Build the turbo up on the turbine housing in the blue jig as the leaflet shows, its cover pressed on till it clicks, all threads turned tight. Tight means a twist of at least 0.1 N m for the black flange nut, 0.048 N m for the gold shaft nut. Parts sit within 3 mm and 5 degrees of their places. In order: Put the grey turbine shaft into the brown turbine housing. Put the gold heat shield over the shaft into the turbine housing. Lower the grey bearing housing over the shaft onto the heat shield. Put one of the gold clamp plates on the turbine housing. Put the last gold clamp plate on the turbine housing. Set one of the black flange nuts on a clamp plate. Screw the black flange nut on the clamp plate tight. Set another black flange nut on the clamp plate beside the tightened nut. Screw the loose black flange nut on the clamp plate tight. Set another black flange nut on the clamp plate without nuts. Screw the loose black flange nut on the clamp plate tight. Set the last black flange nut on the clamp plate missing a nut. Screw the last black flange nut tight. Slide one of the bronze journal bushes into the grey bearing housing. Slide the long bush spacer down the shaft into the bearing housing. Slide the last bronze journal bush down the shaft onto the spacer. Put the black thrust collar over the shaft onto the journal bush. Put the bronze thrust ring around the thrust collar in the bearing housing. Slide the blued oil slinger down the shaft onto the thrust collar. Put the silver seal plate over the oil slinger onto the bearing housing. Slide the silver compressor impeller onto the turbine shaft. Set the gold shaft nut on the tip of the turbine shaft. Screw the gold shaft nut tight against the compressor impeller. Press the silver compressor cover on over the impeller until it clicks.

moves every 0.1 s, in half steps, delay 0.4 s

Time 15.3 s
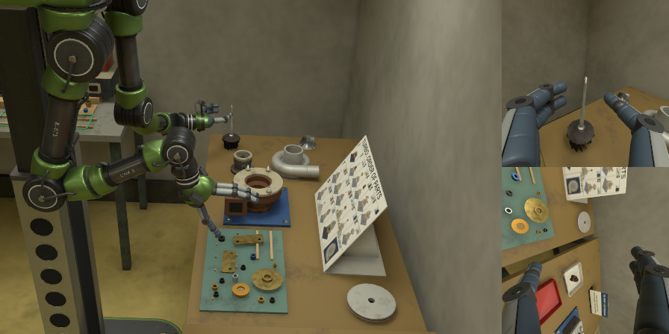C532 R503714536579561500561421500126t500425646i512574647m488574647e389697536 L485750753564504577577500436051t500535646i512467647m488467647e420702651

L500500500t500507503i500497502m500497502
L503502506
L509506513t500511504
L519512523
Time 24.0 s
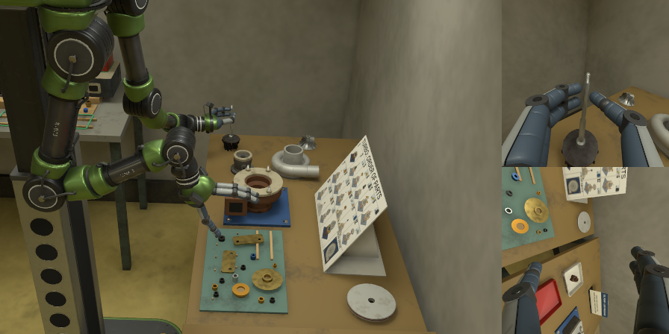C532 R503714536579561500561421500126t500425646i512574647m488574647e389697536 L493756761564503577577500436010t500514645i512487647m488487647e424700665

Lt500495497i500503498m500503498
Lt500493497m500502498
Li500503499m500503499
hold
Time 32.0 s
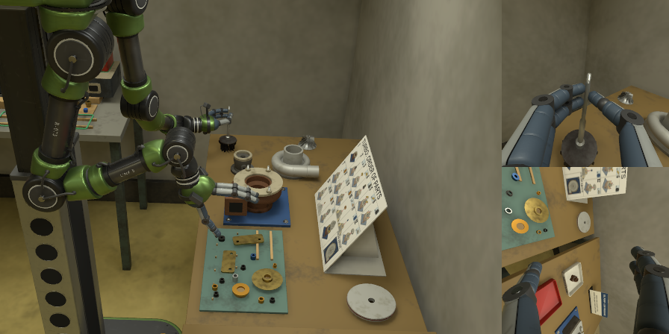C532 R503714536579561500561421500126t500425646i512574647m488574647e389697536 L490756758564503577577499436004t500512646i512491647m488491647e423700661

Lt500491496i500505498m500509496
Lt500490496i500506498m500510496
L500496500
L500492500
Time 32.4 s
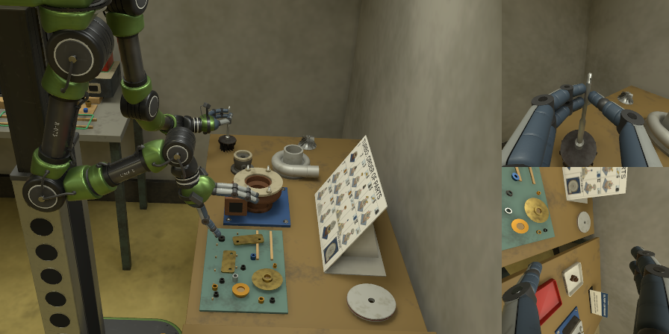C532 R503714536579561500561421500126t500425646i512574647m488574647e389697536 L490756758564503577577499436003t500512646i512492646m488492647e423700661

L499482499
L499474499500500500500
L499470499
L499474499
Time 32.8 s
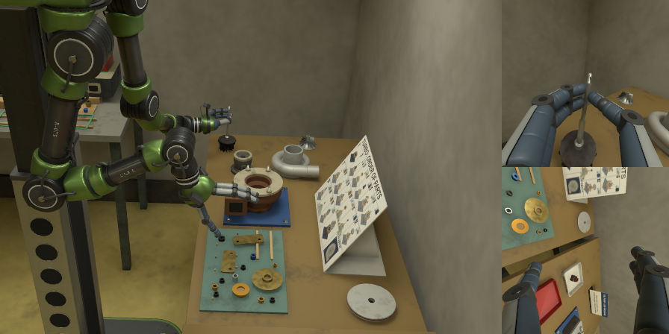C532 R503714536579561500561421500126t500425646i512574647m488574647e389697536 L490755758564503577577500436002t500512645i512493646m488492647e423700661

L497482497
L499488499
hold
hold
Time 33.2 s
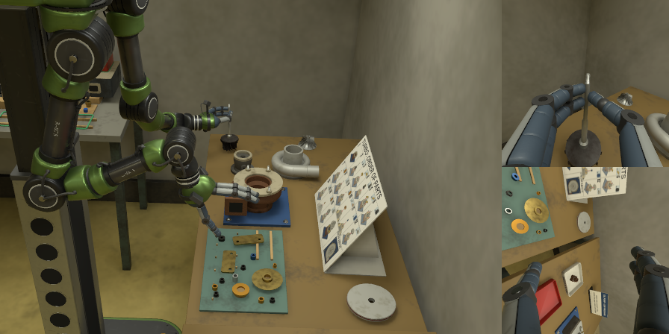C532 R503714537579561500561421500126t500425646i512574647m488574647e389697536 L490753758564504577577500436002t500512645i512492647m488493647e422701658

hold
L502486485501506499500t500489495i500507496m500510495
L507474469501512499500i500508496m500511495
L513454441500522500500
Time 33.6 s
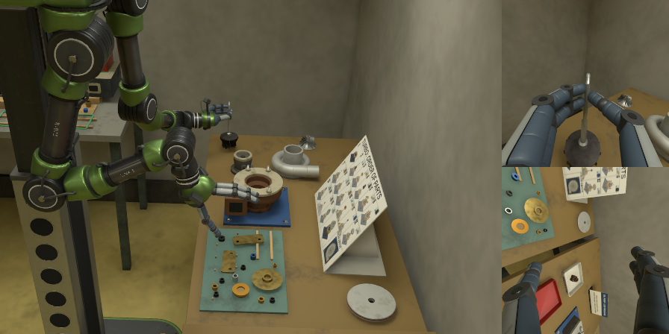C532 R503714536579561500561421500126t500425646i512574647m488574647e389697536 L490751758564504577577500436002t500512645i512492647m488493647e422701657

L521436417501532501500t500489495
L526420399501540501500
L529414391503546500500
L531412386501546499500
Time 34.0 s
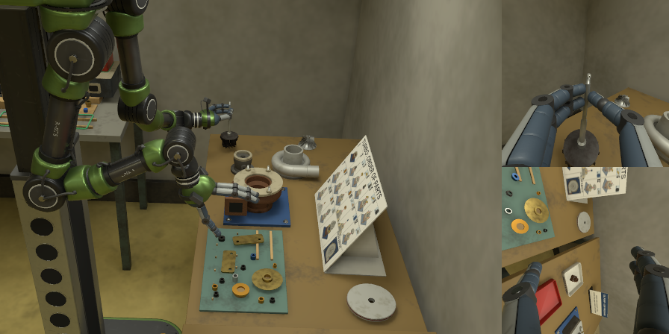C532 R503714537579561500561421500126t500425646i512574647m488574647e389697536 L491749756566503575575500434002t500512645i512493646m488493647e421701656

L532412388501546499500
L532412388501546499500
L532416388503548500500
L534426384503548500500
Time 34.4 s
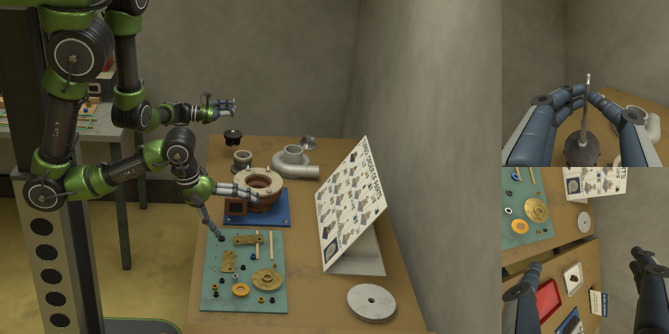C532 R503714536579561500561421500126t500425646i512574647m488574647e389697536 L496738741580504560560501420002t500511645i512492646m488493647e418702645

L535440380503548500500
L538460374501548499500
L540476370501548499500
L540488367501548499500
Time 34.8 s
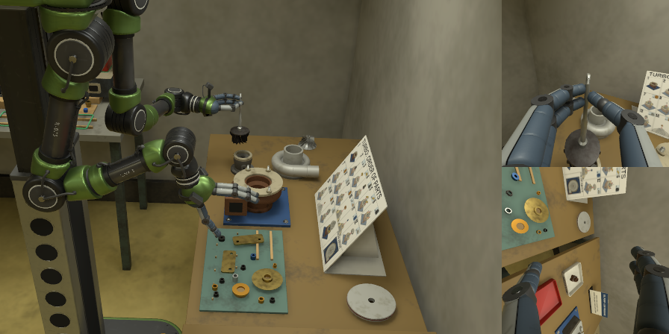C532 R503714536579561500561421500126t500425646i512574647m488574647e389697536 L502723721593504536536501407002t500511645i512492646m488493647e416701638

L540496364500548500500
L542498366500546500500
L542500368500546500500
L535504385501540499500
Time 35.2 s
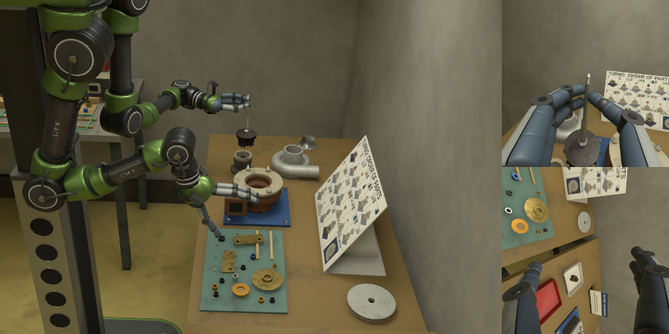C532 R503714536579561500561421500126t500425646i512574647m488574647e389697536 L509715699600504509509502400002t500511645i512492646m488493647e413701635

L529510408501532499500
L518514443501520499500
L508514471500510500500
hold
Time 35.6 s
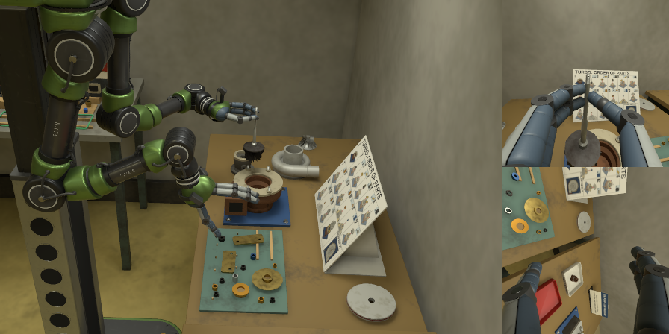C532 R503714536579561500561421500126t500425646i512574647m488574647e389697536 L516715675598505481481503402002t500511645i512492646m488493647e410701636

L497502497500502500500
L497498500
hold
hold
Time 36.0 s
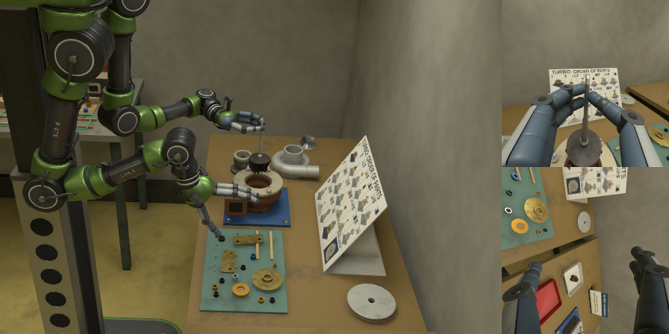C532 R503714536579561500561421500126t500425646i512574647m488574647e389697536 L520717662594505467467503406002t500512645i512492646m488493647e410701639

hold
hold
hold
L496498501
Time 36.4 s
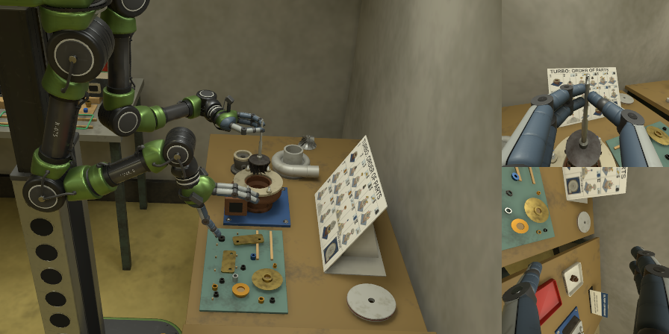C532 R503714536579561500561421500126t500425646i512574647m488574647e389697536 L520718662594505467466503406002t500512645i512492646m488493647e411701639

hold
hold
hold
L499500499
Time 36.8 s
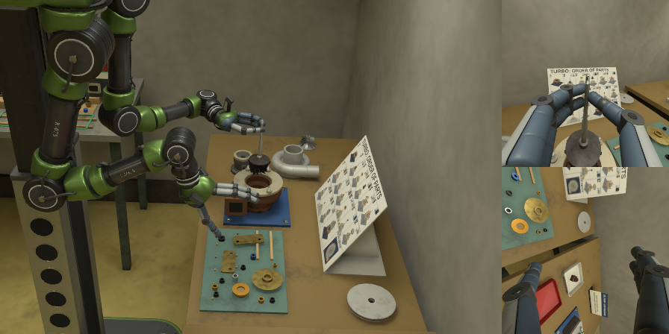C532 R503714536579561500561421500126t500425646i512574647m488574647e389697536 L520718662594505467466503406002t500512645i512492646m488493647e411701639

L500506497
L500518494499500501500
L500530494500500503500
L500544494
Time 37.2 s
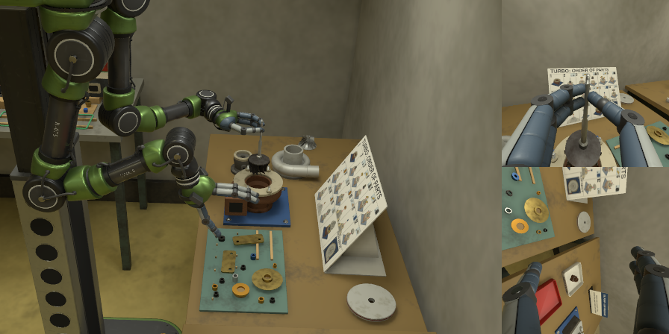C532 R503714536579561500561421500126t500425646i512574647m488574647e389697536 L520718662594505467466503406002t500512645i512492646m488493647e411701639

L499554496
L499564499
L499566499
L497562500
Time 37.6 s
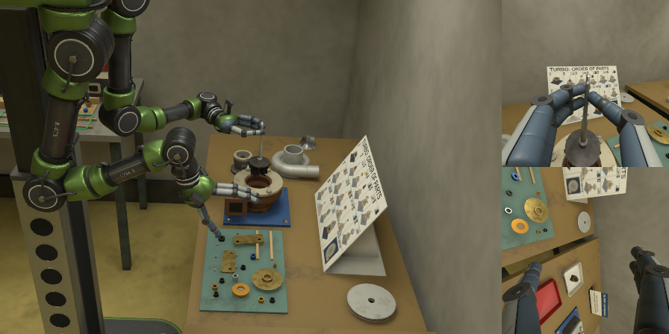C532 R503714536579561500561421500126t500425646i512574647m488574647e389697536 L520721661594505467466503406002t500512645i512492646m488493647e411701639

L497556500
L497546500
L499534499
L497522497
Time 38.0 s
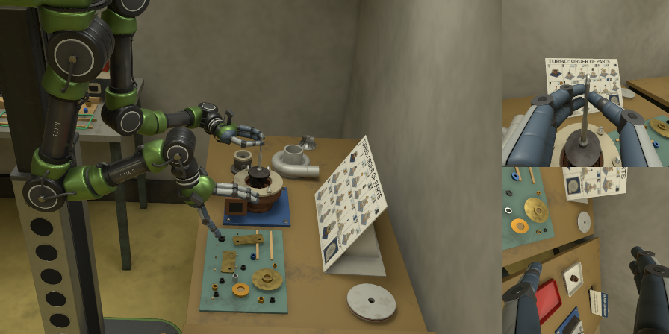C532 R503714536579561500561421500126t500425646i512574647m488574647e389697536 L520731661594506467466503406002t500512645i512492646m488493647e413701641

L499512499
L497506500i500508497m500512495
hold
hold
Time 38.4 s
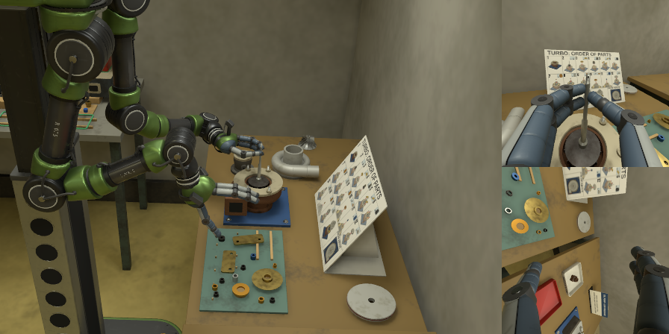C532 R503714536579561500561421500126t500425646i512574647m488574647e389697536 L520741661594506467466503406002t500512645i512492646m488493647e415702643

hold
hold
hold
hold
